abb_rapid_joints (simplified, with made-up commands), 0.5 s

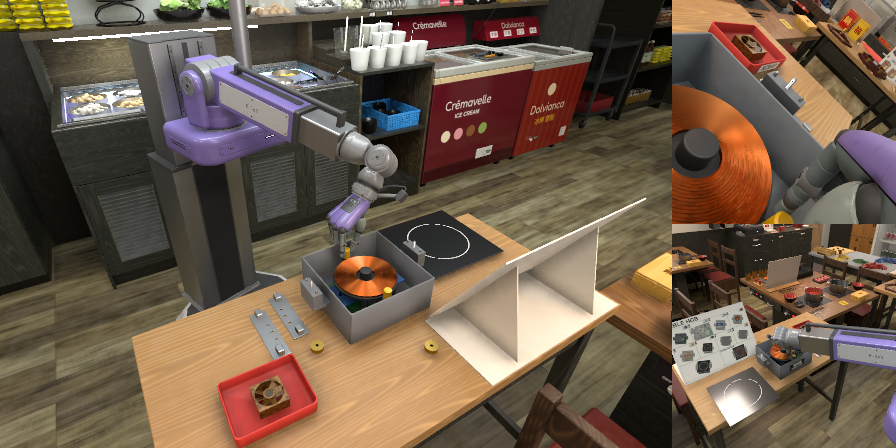R joints -8 79 104 -38 -90 107, 623 -36 80, 0 -4 -100, -8 -100 4, 0, tips 15 33 122, 16 65 123, 7 33 72, -7 29 65, -18 31 58. Torso joints 706. Base. Camera 1161 -621 668, -59 60 -54, 71 70 0
MoveAbsJ [-8.4,79.2,104.0,-38.2,-89.8,107.1], v10, fine, tool0;
g_MoveTo 0.4;
Set_thumb [15.2,33.4,121.9];
Set_index [15.5,64.7,122.6];
Set_middle [6.9,32.8,72.3];
Set_ring [-6.9,29.0,65.3];
Set_little [-17.6,30.6,57.6];
Set_torso [706.2];
Set_base [0.0,0.0,0.0];

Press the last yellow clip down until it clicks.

g_MoveTo 11.8;
Set_thumb [15.1,25.9,121.9];
Set_index [15.5,70.8,123.6];
Set_middle [6.5,35.2,81.8];
Set_ring [-7.8,28.5,73.0];
Set_little [-17.2,30.8,66.0];
